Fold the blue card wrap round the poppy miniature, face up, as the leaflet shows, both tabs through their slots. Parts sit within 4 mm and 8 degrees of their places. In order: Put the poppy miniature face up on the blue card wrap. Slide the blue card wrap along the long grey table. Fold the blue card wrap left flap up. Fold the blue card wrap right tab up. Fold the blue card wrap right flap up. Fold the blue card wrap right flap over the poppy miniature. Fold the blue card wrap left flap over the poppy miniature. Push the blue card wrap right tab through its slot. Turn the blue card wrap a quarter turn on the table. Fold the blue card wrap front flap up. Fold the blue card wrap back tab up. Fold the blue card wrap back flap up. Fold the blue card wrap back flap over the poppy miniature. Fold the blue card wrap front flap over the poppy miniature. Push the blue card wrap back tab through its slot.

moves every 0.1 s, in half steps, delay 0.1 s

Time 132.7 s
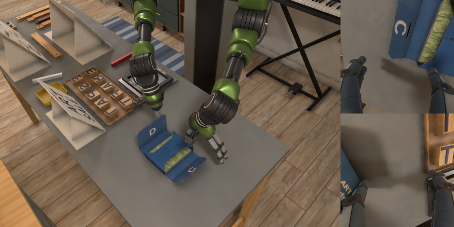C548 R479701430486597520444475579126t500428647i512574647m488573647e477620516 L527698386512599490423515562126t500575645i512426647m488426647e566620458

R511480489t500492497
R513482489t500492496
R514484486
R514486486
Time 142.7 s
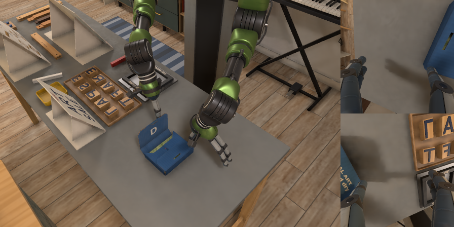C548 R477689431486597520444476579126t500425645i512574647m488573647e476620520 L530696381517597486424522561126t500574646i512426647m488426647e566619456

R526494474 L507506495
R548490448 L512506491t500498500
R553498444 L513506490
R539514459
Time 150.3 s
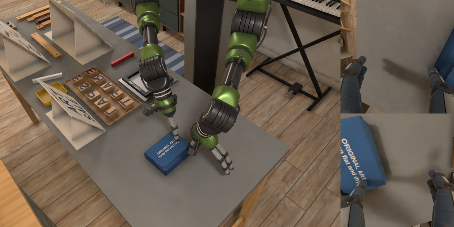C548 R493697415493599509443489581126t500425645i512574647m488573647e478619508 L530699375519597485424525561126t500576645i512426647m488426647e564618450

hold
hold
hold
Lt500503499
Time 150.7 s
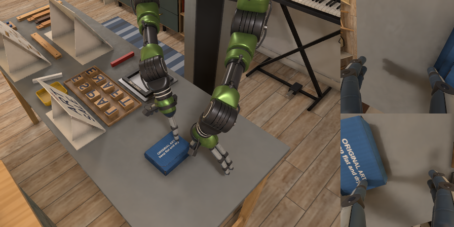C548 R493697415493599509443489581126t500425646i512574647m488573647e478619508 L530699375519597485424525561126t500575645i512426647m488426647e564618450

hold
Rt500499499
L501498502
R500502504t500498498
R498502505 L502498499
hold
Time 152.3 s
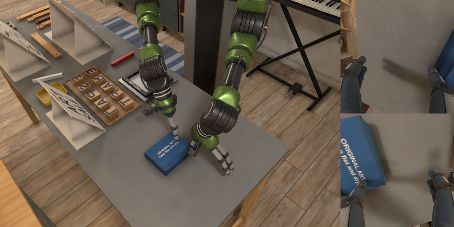C548 R493697415493599509443489581126t500424645i512574647m488573647e478619508 L531699375519597485424524561126t500576645i512426647m488426647e564618450

R500500504t500501500
R500498504t500502500
hold
R501498502
L501498502
R499498503
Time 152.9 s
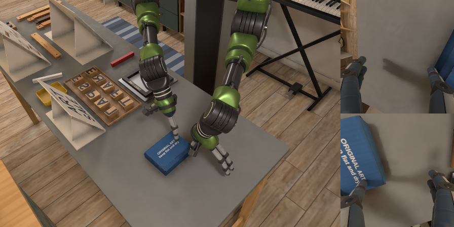C548 R493697415493599509443488581126t500425645i512574647m488573647e478619508 L531699374519597485424524561126t500576646i512426647m488426647e564618450

hold
hold
Rt500501501
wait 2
R501498502
hold
R501496502
hold
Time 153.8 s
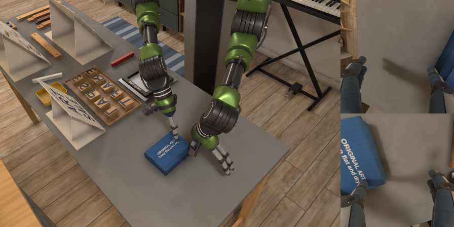C548 R493697415493599510443488581126t500425646i512574647m488573647e478619508 L531699374519597485424524561126t500576646i512426647m488426647e564618450

R499496503
Rt500499500
hold
hold
R501488502 L506496498
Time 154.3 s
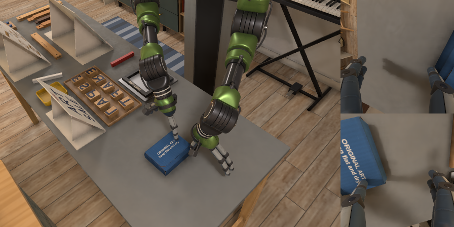C548 R493696415493599510443488581126t500425646i512574647m488573647e478619508 L531699374519597485424524561126t500576646i512426647m488426647e564618450

R499476503 L512488491
R493452509 L513460489
R482434520 L512428487
R465426537505500502500 L517404478
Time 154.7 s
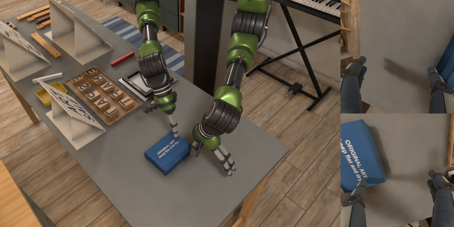C548 R492693416493599510443488581126t500425646i512574647m488573647e478619509 L532697373519597485424524561126t500576646i512426647m488426647e564618450

R446430554509500505500 L525398466
R433440563511500506500 L531406458
R426450568512500508500 L529424458
R432460561512500508500 L519452471
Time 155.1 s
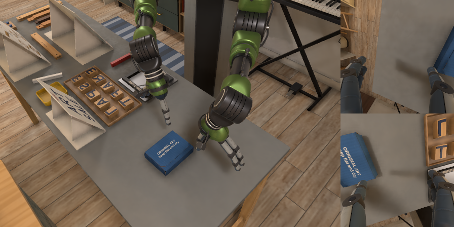C548 R484681423491599513443484581126t500425646i512574647m488573647e477620517 L536680368519597484424524561126t500576646i512426647m488426647e564618448

R443468553512500508500 L509476486500500500500
R464480534
R481490518
hold
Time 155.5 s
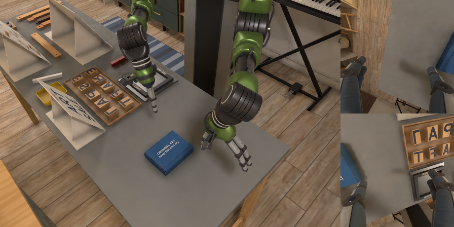C548 R474675432487597519444477579126t500425646i512574647m488573647e476620522 L538674364519597485424524561126t500576646i512426647m488426647e564617445

hold
hold
hold
hold
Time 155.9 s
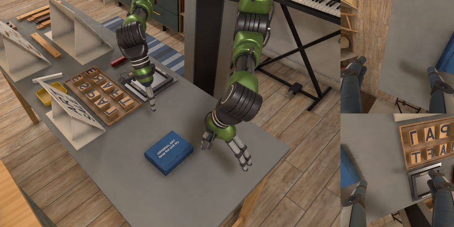C548 R473674433486597520444476579126t500425646i512574647m488573647e476620522 L538674364519597485424524561126t500576646i512426647m488426647e564617445

hold
hold
hold
hold
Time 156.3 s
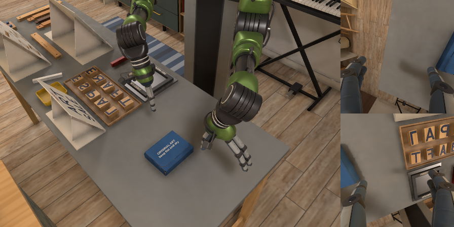C548 R473674433486597520444476579126t500425646i512574647m488573647e476620522 L538674364519597485424524561126t500576646i512426647m488426647e564617445

hold
hold
hold
hold
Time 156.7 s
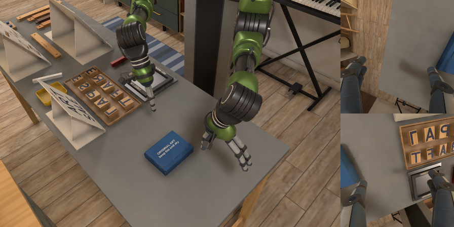C548 R473674433486597520444476579126t500425646i512574647m488573647e476620522 L538674364519597485424524561126t500576646i512426647m488426647e564617445

done
